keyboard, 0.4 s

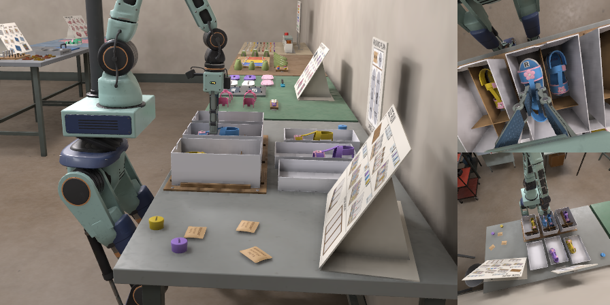R -46 410 1640, -2 100 1, 7 -1 100, 11. Base. Camera 524, 0 29 96, 100 0 0

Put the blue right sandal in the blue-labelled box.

> a1 f49 z15
